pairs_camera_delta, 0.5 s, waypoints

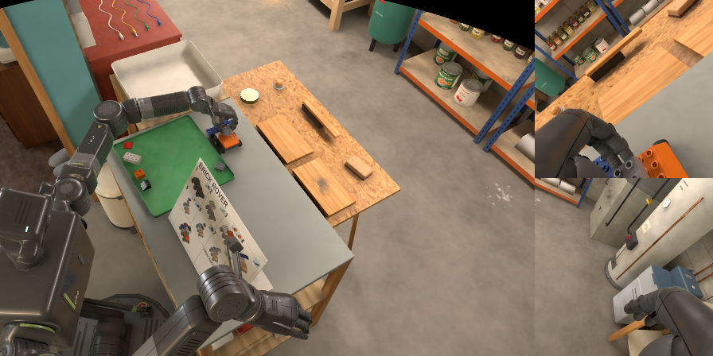R 16 294 842, -6 58 81, 100 1 7, 96, tips 15 -12 123, 21 106 124, 4 106 125, -13 107 122, -28 104 102. L -163 -198 1622, -6 59 80, -86 38 -34, 25, tips 15 -26 124, 21 -66 125, 3 -65 125, -10 -43 56, -22 -41 51. Base. Camera 1298, 6 -58 -81

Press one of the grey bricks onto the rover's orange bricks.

R: position x=+0 y=+0 z=+0 | L: position x=+0 y=+7 z=+11 rotation rx=-0.4 ry=+0.6 rz=+0.4 grip=-14 thumb thumb_x=+2 thumb_y=-42 thumb_z=-20 index index_x=-1 index_y=+22 index_z=-9 middle middle_x=+1 middle_y=+20 middle_z=-9 ring ring_x=+0 ring_y=+0 ring_z=+0 little little_x=+0 little_y=+0 little_z=+0
